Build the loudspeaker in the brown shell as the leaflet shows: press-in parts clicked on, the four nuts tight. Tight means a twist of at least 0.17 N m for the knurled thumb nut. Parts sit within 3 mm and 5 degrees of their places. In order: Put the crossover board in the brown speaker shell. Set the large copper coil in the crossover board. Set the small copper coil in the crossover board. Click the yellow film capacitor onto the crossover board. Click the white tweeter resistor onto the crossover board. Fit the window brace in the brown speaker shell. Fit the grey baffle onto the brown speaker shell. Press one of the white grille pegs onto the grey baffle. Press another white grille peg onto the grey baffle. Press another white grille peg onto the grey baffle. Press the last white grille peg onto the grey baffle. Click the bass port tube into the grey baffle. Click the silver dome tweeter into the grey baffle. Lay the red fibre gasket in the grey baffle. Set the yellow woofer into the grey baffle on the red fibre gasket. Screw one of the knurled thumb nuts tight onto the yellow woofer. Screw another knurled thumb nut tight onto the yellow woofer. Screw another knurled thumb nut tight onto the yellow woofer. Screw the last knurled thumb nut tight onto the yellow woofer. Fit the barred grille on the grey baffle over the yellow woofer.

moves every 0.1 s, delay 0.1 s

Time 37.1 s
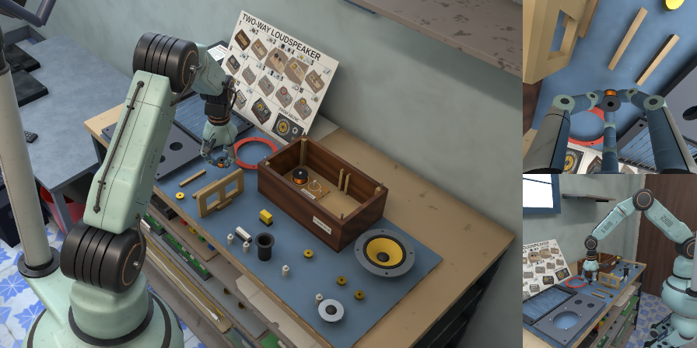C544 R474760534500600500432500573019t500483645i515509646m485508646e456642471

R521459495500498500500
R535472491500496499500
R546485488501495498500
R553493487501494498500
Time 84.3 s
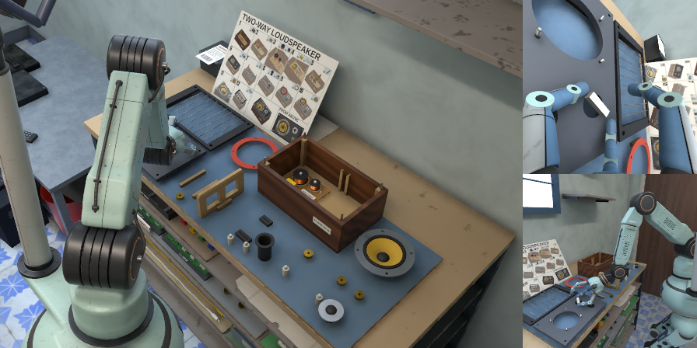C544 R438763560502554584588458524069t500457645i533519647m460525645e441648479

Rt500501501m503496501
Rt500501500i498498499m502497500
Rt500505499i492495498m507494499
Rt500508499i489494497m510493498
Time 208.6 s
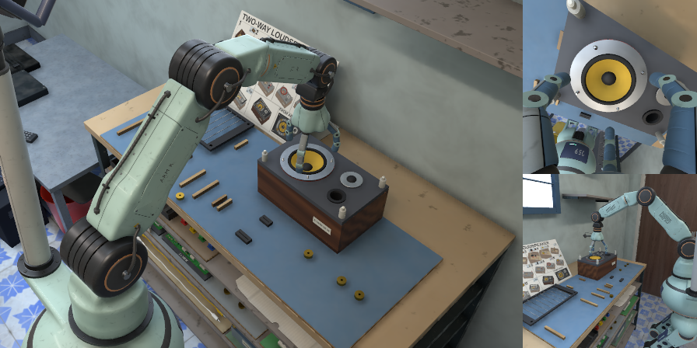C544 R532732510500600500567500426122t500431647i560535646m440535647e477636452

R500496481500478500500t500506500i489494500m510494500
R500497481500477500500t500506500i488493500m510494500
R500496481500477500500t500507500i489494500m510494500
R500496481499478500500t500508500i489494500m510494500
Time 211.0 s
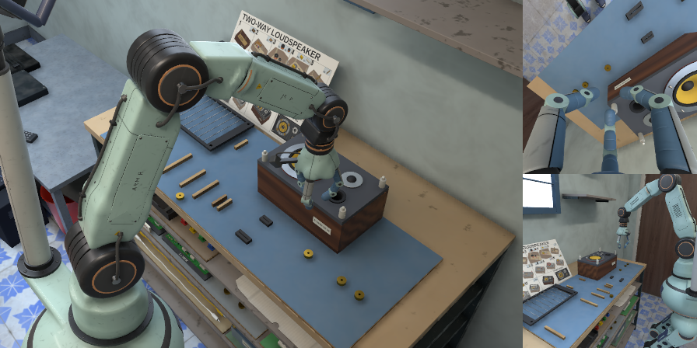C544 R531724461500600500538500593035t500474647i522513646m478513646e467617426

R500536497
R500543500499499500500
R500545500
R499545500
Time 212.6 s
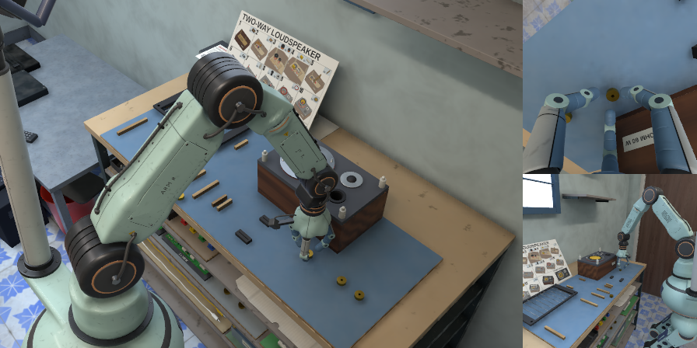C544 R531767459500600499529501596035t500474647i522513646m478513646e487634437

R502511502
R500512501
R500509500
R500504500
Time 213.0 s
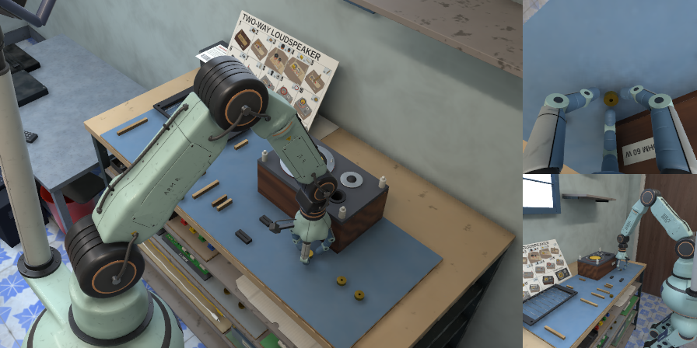C544 R532772460500600500529500596035t500474647i522513646m478513646e489637438

R500501500
hold
Rt500505500i496498500m503498500
hold
Rt500505500i496498500m504498500
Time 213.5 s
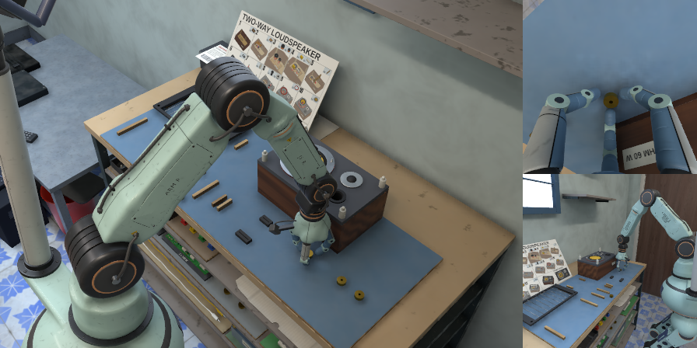C544 R532772460500600500529500596032t500477647i521512647m479512646e490637438

Rt500505500i496498500m504498500
Rt500505500i496498500m504498500
Rt500505500i496498500m504498500
Rt500505500i496497500m504498500
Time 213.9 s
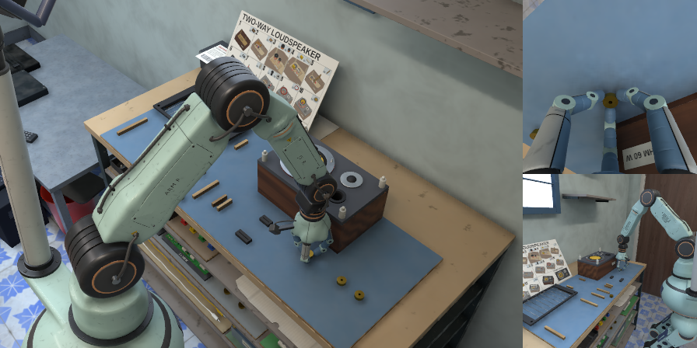C544 R532772460500600500529500596022t500482647i517510647m483510646e490637438

Rt500501500i499499500m500499500
Rt500504498i494496497m505496497
Rt500508495i489493493m511493494
Rt500511494i486492492m514492492
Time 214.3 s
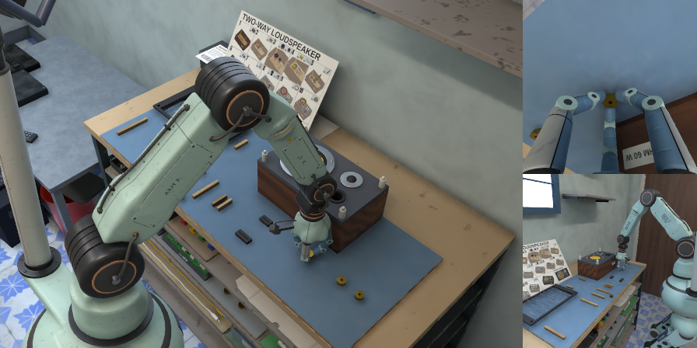C544 R532772460500600500529500596019t500484647i515509647m484509647e490637438

Ri488493493
hold
Rm513493493
hold
hold
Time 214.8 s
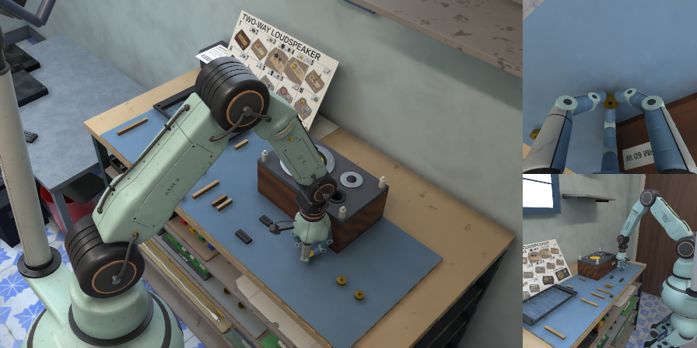C544 R532772460500600500529500596016t500485646i514508646m485509646e490637438

R500487500
R500471500
R500457500
R500451501
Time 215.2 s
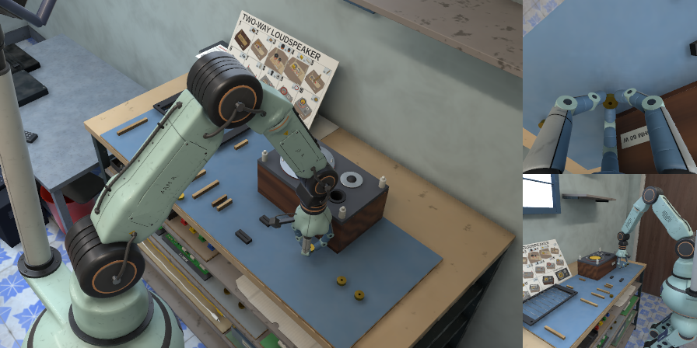C544 R532764460501600500529500596016t500485646i514508646m485509646e487634437

R501450504500497500500
R501454508500492501500
R501464514500486501500
R501472520500480500500
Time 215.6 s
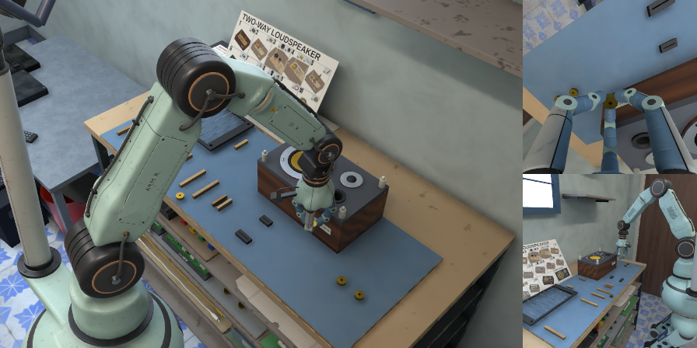C544 R532743462500600501521499598016t500485646i514508646m485509646e476624431

R501482527499474500500
R501488532499469500500t500509496i488495494
R501493535500466500500
R501495535501465500500
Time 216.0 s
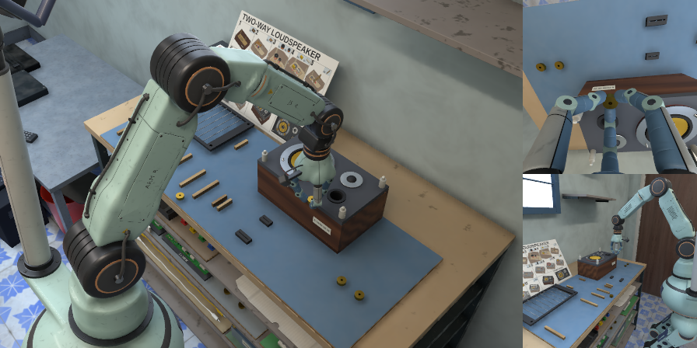C544 R532736474500600500480501598016t500485646i514508646m485509646e474624434

R501497535500466500500
R501497535500466500500
R501498535501465500500
R500497535501465500500
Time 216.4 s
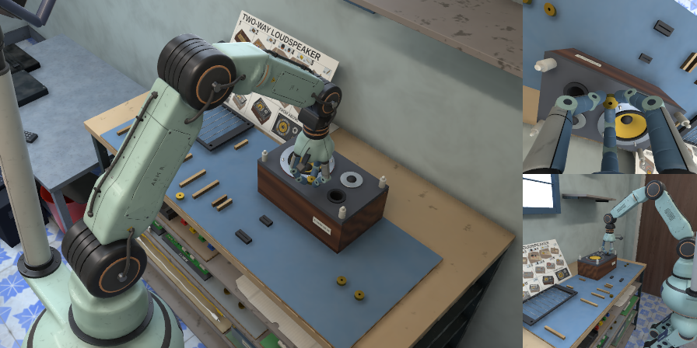C544 R533734489500600500434501575016t500485646i514508646m484509646e475628441

R501497535500466500500
R501497535500465500500
R501497535501465500500
R501497535501465500500
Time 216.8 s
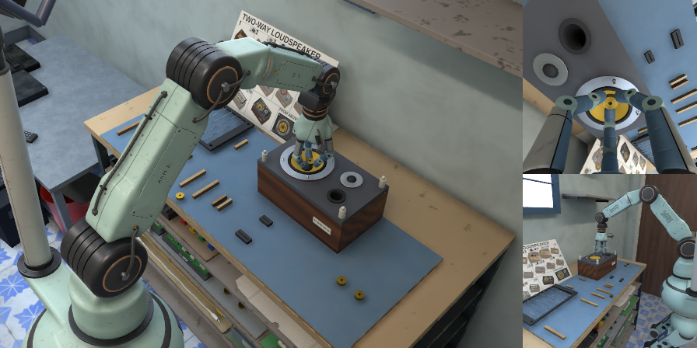C544 R533733504500600500405500532016t500485646i514508646m484509646e477634448

R500497535500465500500
R501497535500466500500
R501497535501466500500
R501499533501467500500
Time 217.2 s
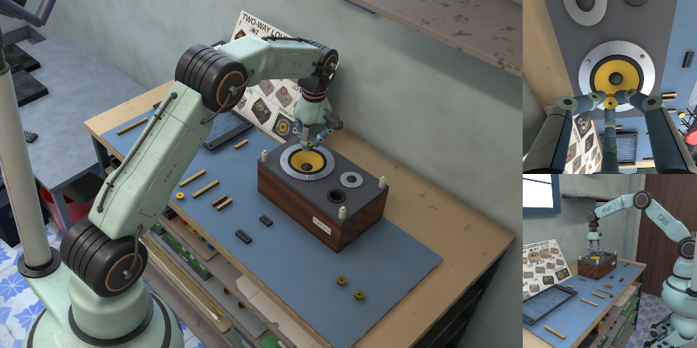C544 R533731520500600499402500481016t500485646i514508646m484509646e479642457

R500505527501472500500
R500511519500480500500
R501511510500490499500
R501507503
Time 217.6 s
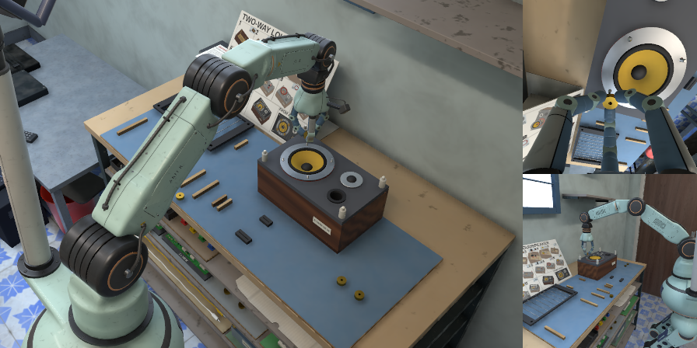C544 R533734530500600499416500446016t500485646i514508646m484509646e481651464

R500503500501500500500
hold
R500501500
hold
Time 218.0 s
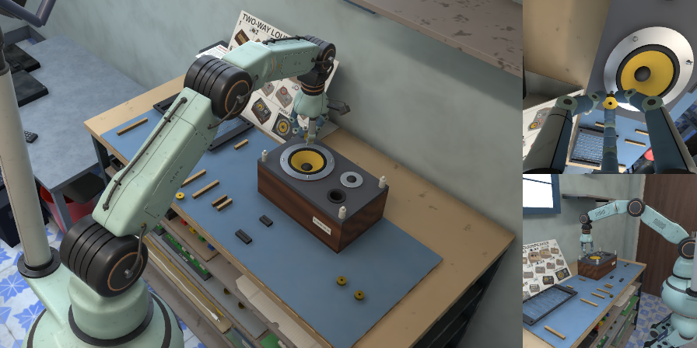C544 R534735531500600500416500446016t500485646i514508646m484509646e481652465

hold
hold
R499501499
R499503498
R500506499
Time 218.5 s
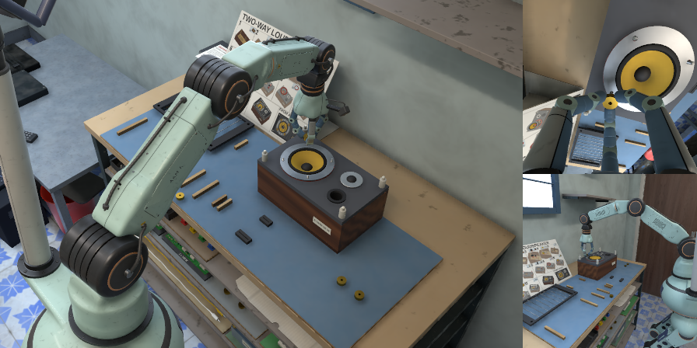C544 R533736530500600500416500446016t500485646i514508646m484509646e481652465

R500509499
R500509500t499509496m514493493
R500505500
hold
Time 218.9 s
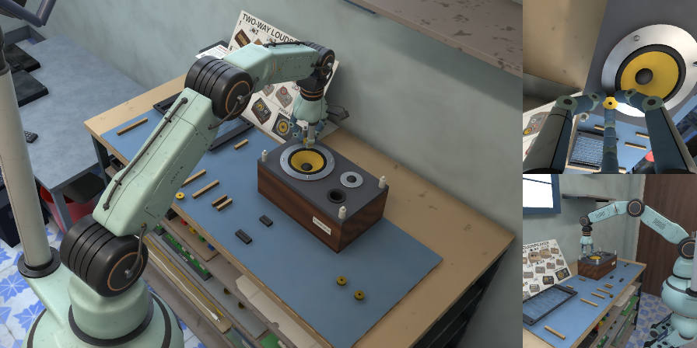C544 R533739530500600500416500446016t500486646i514508646m485509646e482653465

hold
R499500500500524500500
R499499500500549500500
R499499500500558500500
R499500500500559500500
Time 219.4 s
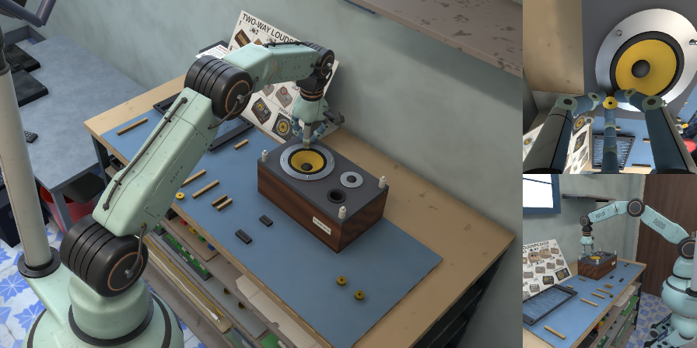C544 R533739530500600500402500478016t500485646i514508646m485509646e481653465

R499500500500559500500
R499499500500560501500
R499500500500559501500
R499500500500560500500
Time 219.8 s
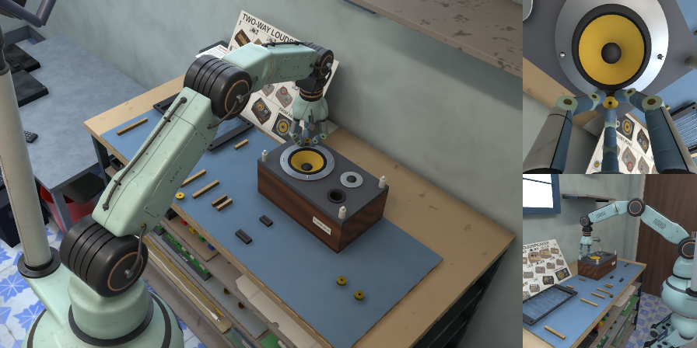C544 R533739530500600500421500561016t500485646i514508646m485509646e481652465

R499499501500558500500
R500500501500558500500
R500500500500559500500
R499500500500559500500
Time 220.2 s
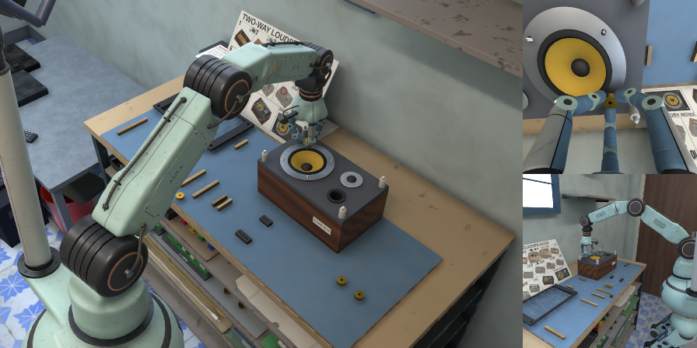C544 R533739530500600500497500600016t500485646i514508646m485509646e481652465

R500500501500559500500
R500500501500559501500
R500500501500560500500t499509495i488496494m513491492
R500500500500559500500
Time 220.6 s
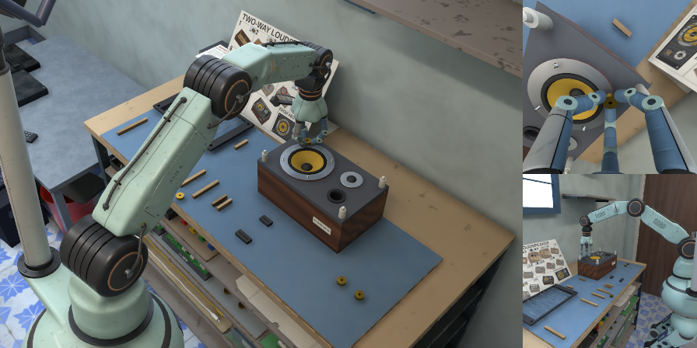C544 R532739530500600500575500566016t500485646i514508646m485510646e481653465

R500500500500559500500
R500499500500560500500
R500499500500560500500
R500500500500559500500
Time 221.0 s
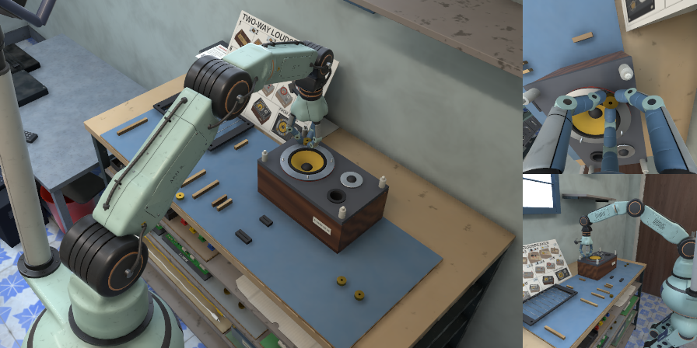C544 R533739530500600500599500484016t500485646i515508646m485509646e481653465

R500500500500559500500
R500499500500559499500
R500499500500559499500
R500499500500559500500
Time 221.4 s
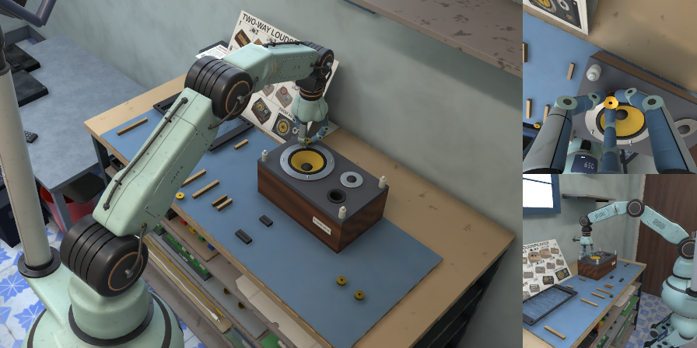C544 R533739531500600500560500420016t500485646i515508646m485509646e481653465

R500500500500560500500
R500500499500555500500t500507497i490497496m510493495
R500499500500535500500t500502499i497499499m503498498
R499500500500513500500t500499500i501501500m499501500
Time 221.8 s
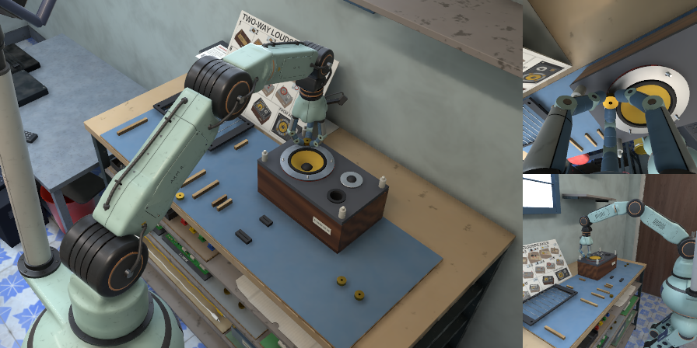C544 R533739531500600500468500405017t500485646i515508646m485509646e481653465

R499500500t500497500i503502500m497502500
Rt500497500
hold
Rm500499500
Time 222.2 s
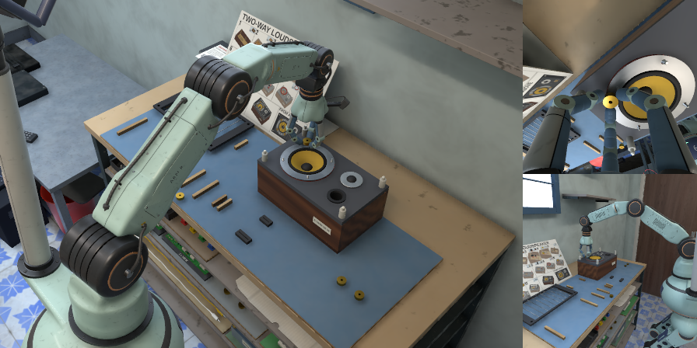C544 R533739531500600500457500410023t500482646i518509646m483511646e481653465

Rt500498500m500499500
Rt500498500
Rt500498500i501501500m499500500
Rm499501500
Rt500499501m499501501
hold
R500499500500496500500t500499500
R500498500500475500500
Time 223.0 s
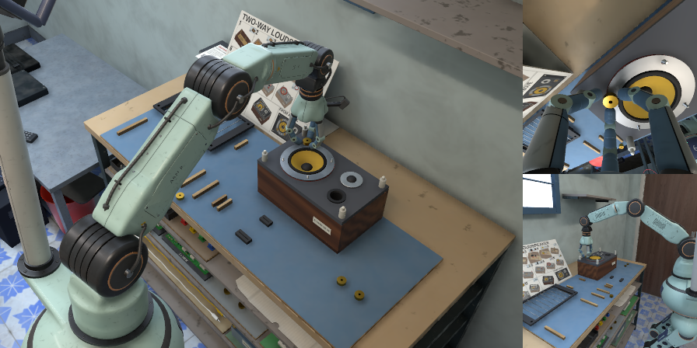C544 R533739531500600500457500410027t500478647i519511646m481511646e481653465

R500496500500453500500
R500497500500443500500
R499499500500440500500
R499500500500439500500
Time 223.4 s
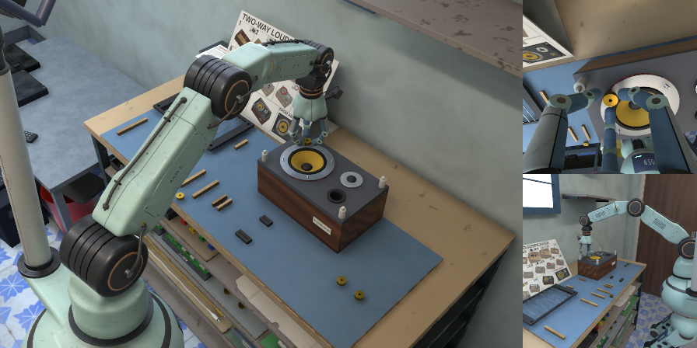C544 R533738531500600500514500401028t500478646i519511646m481511647e481653465

R499500500500439500500
R500500500500441500500
R500500500500440500500
R500500499500439500500
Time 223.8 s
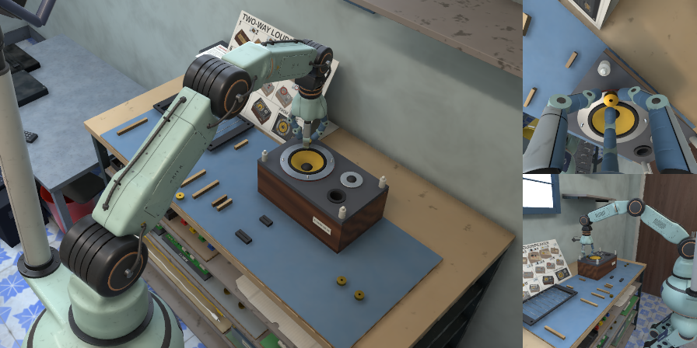C544 R532738531501600500586500449028t500478646i519511646m481511647e481652465

R500500499500440500500
R500500499500439500500
R500500500500440500500
R500500500499440500500
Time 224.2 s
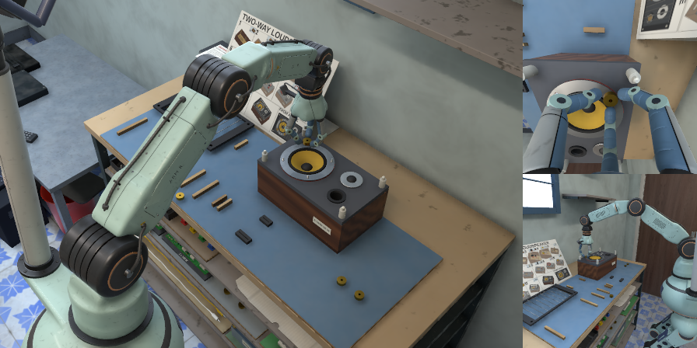C544 R532738530500600500593499536028t500478646i519511646m481511647e481652465

R500500499499440500500
R501500500500440500500
R501500500500439500500
R501500500500440500500
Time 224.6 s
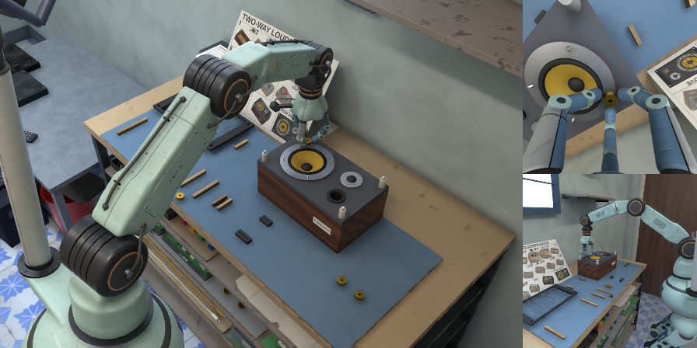C544 R533738530500600500530500595028t500478646i519511646m481511647e481652465

R500500500500440500500
R500500500500440500500
R501500500500440500500
R501501500500439500500
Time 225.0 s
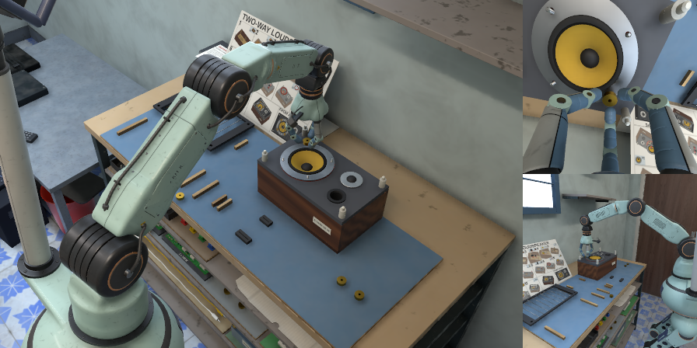C544 R533738530500600500445500583028t500478646i519511646m481511647e481652465

R501501500500439500500
R500502500500440500500
R500503501500440500500t500504500i496498500m504497500
R500502501500440500500
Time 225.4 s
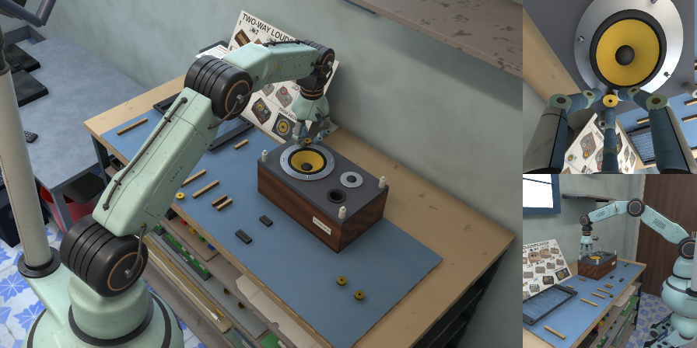C544 R533738530500600500400500509028t500478646i519511646m481511647e481653465

R500501501500444500500t500504500m504497500
R500500500500464500500t500504500i496498500m505497500
Rt500504500i501500500m501500500
R500500500t500501499i498498499m503499498
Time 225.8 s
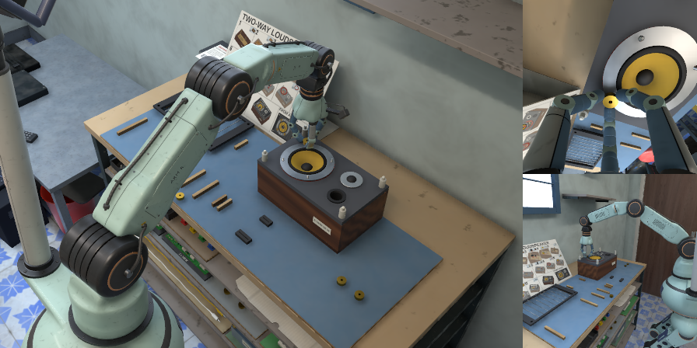C544 R533739530500600500421500438020t500482647i516510647m484508647e482653465

Rt500505497i493495496m509496495
Rt500508495i487492493m514493492
Rt500510495i486492492m515493492
R500500500500513499500t500509496i487493493
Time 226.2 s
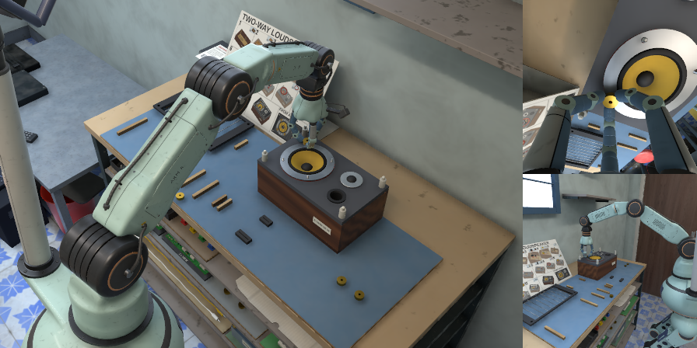C544 R533739531500600500422500437017t500484646i515508646m486507646e482653465

R500499499500537499500t500506498i491495496m510496496
R500499499500554500500i491496496
R500500499500559500500i490496495m510495495
R500500499500561500500t500508497i488495495m512493494
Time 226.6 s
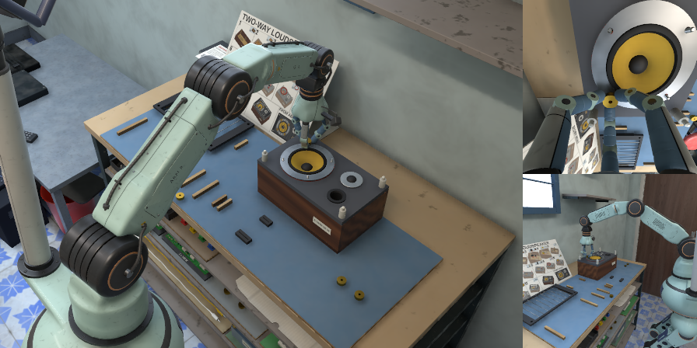C544 R533739530500600500402500479017t500483646i515508646m486508646e481653465

R499500499500561500500t500509496i487495494m513492493
R499500499500560500500i486494493m514492492
R499500499500560500500
R499500499500560500500
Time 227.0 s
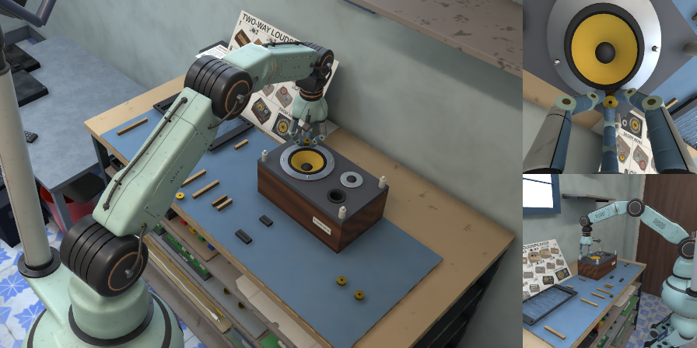C544 R533739530500600500423500563017t500484646i515508646m486508646e481653465

R499500499500560500500
R499500500500560500500
R499500500500560500500
R499500500500560500500
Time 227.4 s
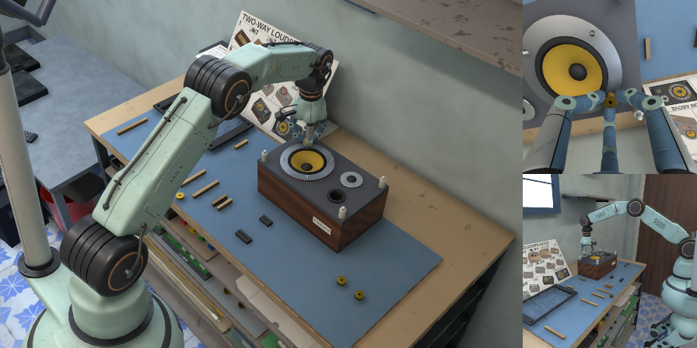C544 R533739530501600500512500599017t500484646i515508646m486508646e481652465

R499500500500560500500
R499500501500561500500
R499500501501560500500
R499500501501560500500
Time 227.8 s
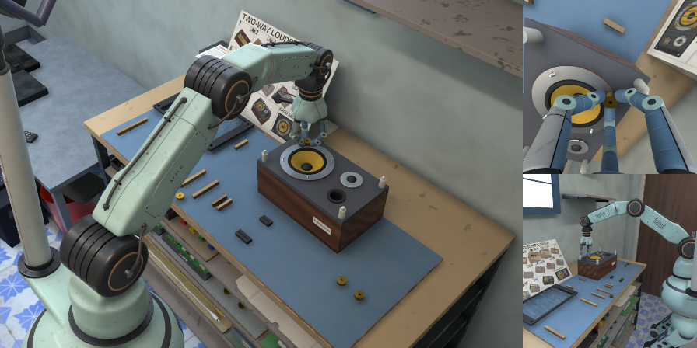C544 R533739530500600499579500561017t500484646i515508646m486508646e481653465

R499500501500561500500
R500500501500561500500
R500500501500561500500i486495493
R500500501500560500500
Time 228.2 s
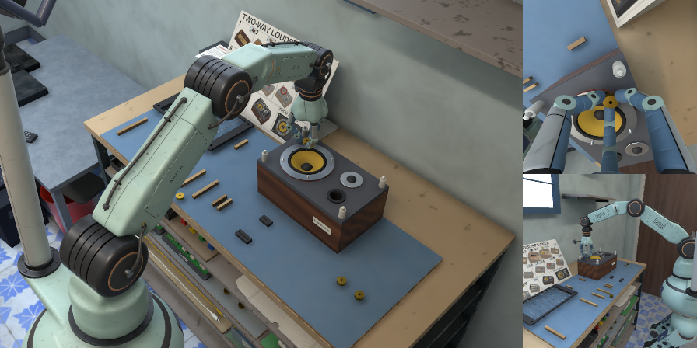C544 R533739530500600500594500465017t500484646i515508646m486508646e481653465

R500500501500559500500
R500500501500560500500
R501500500500561500500
R501500500500561499500
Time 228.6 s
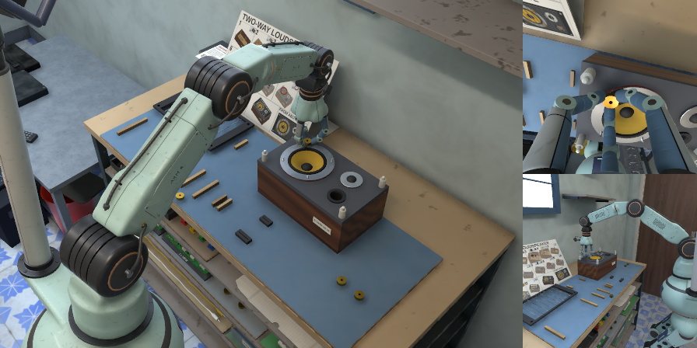C544 R533739531500600500532500405017t500484646i514509646m486508646e481653465

R501500500500560499500
R500500500500547500500t500504498i493497497m507496497
R500500500500523500500t500499500i500499500m501500500
Rt500498500i502501500m498501500
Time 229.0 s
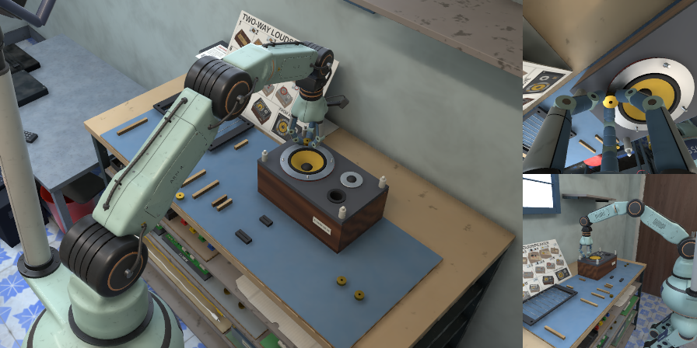C544 R533739531500600500459500409017t500484646i515509646m485508647e481653465

R500500500t500496500i503502500m497502500
hold
Rt500498500
Rt500499500m498501500
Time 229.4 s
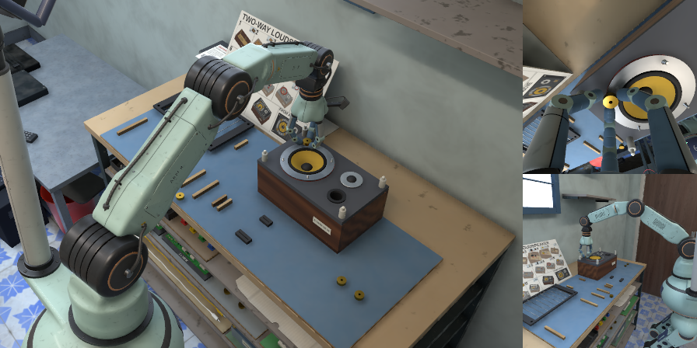C544 R533739531500600500457500410025t500480646i518510646m482510647e481653465

Rt500499500
Ri501500500m499501500
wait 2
R500497500500475500500t500499501
R500495500500450500500
R499496500500441500500
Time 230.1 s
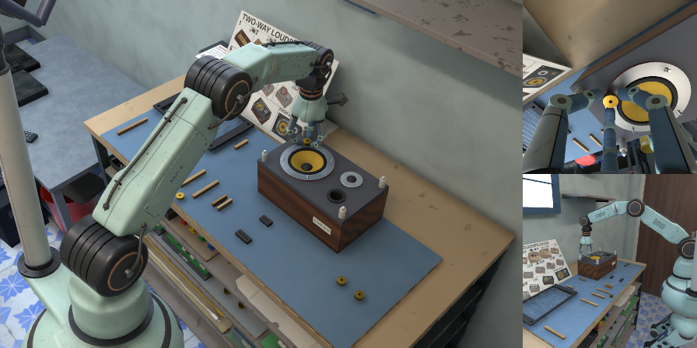C544 R533739531500600500481500402027t500478647i519511646m481511647e481653465

R499499500500440500500
R499500500500440500500
R500500500500439500500
R500500500500439500500
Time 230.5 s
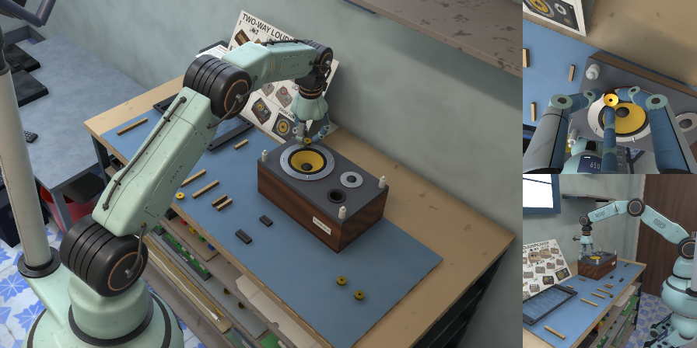C544 R533738531501600500564500423028t500478647i519511646m481511647e481652465

R500500500500440501500
R500500499500440501500
R500500499500440500500
R500500499500440500500
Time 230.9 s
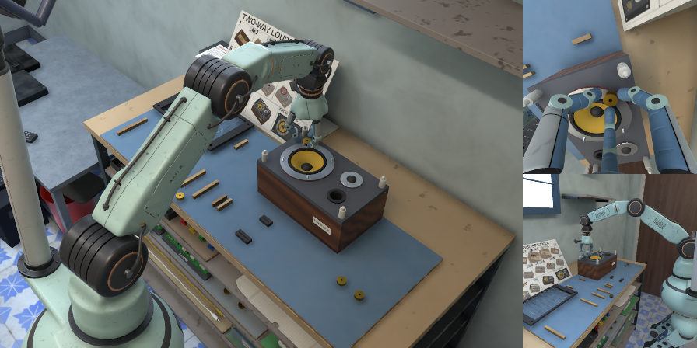C544 R533738530500600500600500491028t500478647i519511646m481511647e481652465

R500500500500439500500
R500500500500440500500
R500500499500440500500
R500500499500440500500
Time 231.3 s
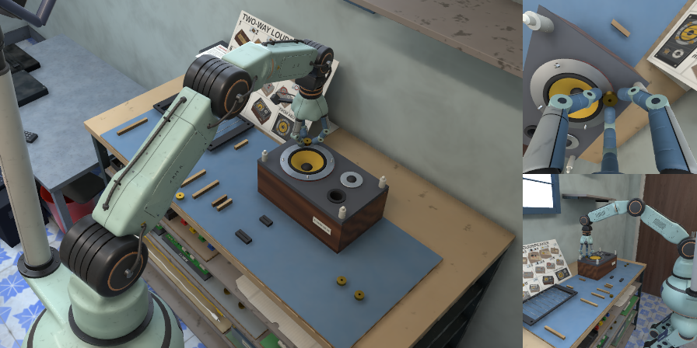C544 R532738530500600500560500580028t500478647i519511646m481511647e481652465

R501500500500440500500
R501500500500441500500
R501500500500441500500
R500500500500440500500
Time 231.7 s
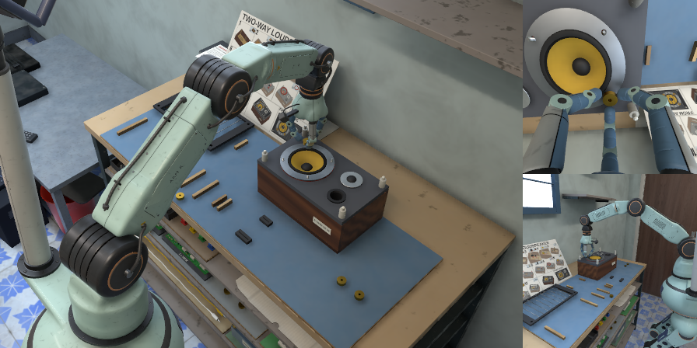C544 R533738530500600500475500597028t500478647i519511646m481511647e481652465

R500501500500440500500
R500501500500440500500
R501501501500440500500
R501502501500440500500
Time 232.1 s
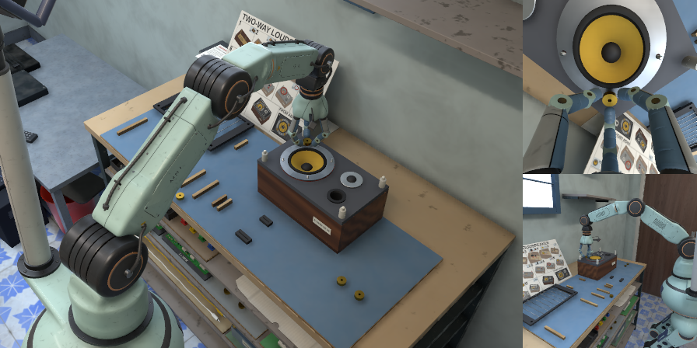C544 R533738530500600500414500551028t500478647i519511646m481511647e481652465

R500503500500440500500t500506500i496498500m505497500
R500502500500440500500
R500501501501445500500t500506500i496498500m505497500
R500501501501465500500t500502499i496498500m501500499
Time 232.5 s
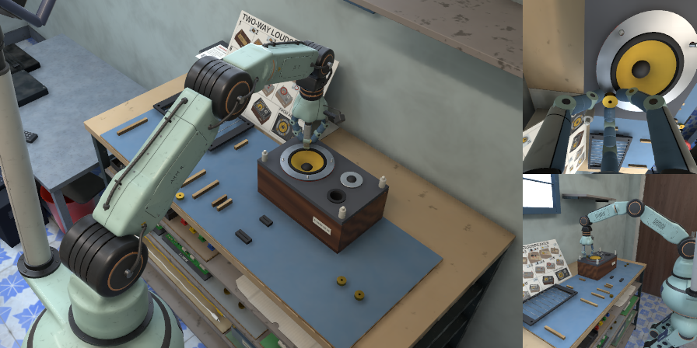C544 R533739530500600500411500454020t500482647i516509647m484508647e482653465

R500501500500487500500t500503498i497498498m504499498
Rt500507497i492494496m510496496
R500500500t500508497i491493495m512495495
R500500500500505500500
